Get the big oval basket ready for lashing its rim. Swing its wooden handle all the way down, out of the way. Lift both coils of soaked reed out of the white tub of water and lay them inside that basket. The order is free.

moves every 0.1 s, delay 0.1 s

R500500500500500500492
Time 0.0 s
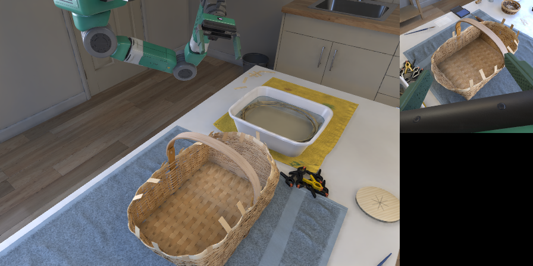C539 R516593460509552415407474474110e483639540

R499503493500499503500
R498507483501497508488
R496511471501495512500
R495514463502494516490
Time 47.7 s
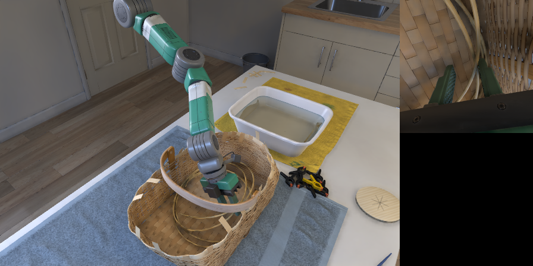C539 R525685384538587470569451447035e490613485

R498489501
R496478503500500500504
R496468505
R495463506500500499505e519481512
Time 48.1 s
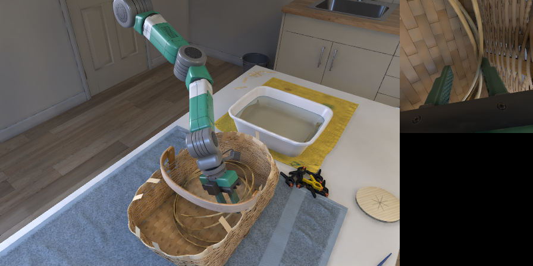C539 R524680385539587470569451447043e494611488

R494457508499500498500
R494454510499499498503
R495451512498499497500
R495447513497499496504
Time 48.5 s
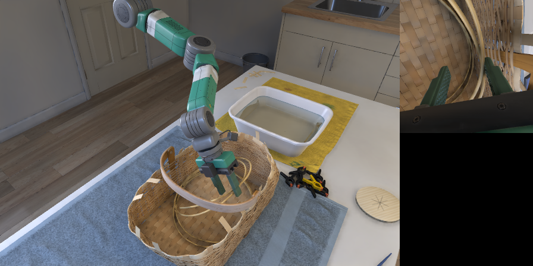C539 R522662389541586469568448448051e502602494

R495445515497499496500
R495445515497499496503
R495445514497500495500
R496447514497500495500
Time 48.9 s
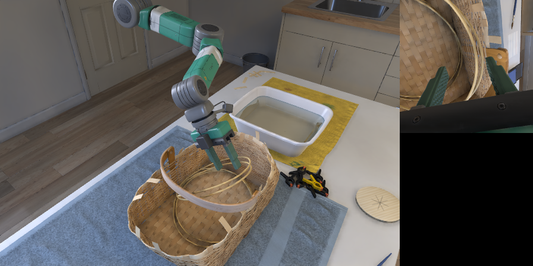C539 R520641394547581465565442451058e509593501

R496456512497499496500
R497468509498499498500
R498483504
R500493501500500500503
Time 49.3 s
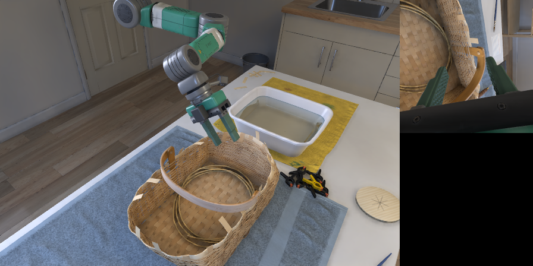C539 R518625399550578463563437454058e511587504

hold
hold
hold
hold
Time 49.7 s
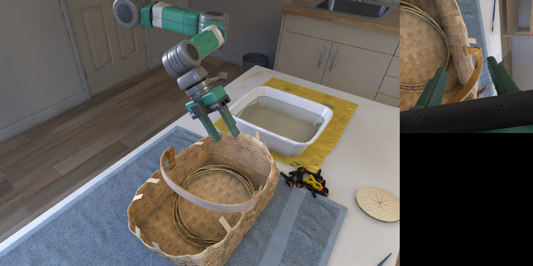C539 R518624399550578463563437454061e511587504

hold
hold
hold
hold
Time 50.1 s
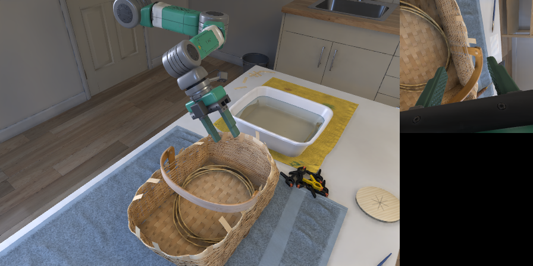C539 R518624399550578463563437454061e511587504

hold
hold
hold
hold
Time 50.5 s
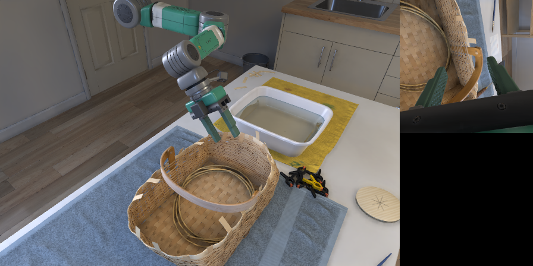C539 R518624399550578463563437454061e511587504

hold
hold
hold
hold
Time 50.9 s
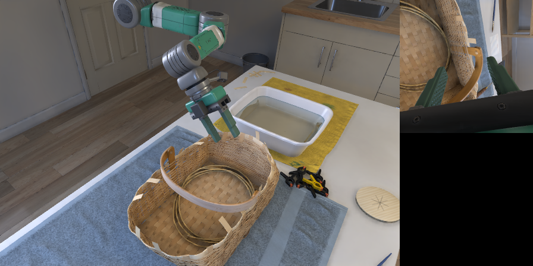C539 R518624399550578463563437454061e511587504

hold
hold
hold
hold
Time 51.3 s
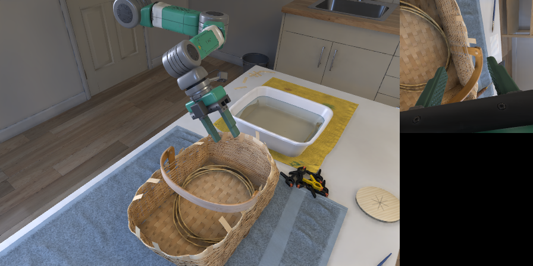C539 R518624399550578463563437454061e511587504

done
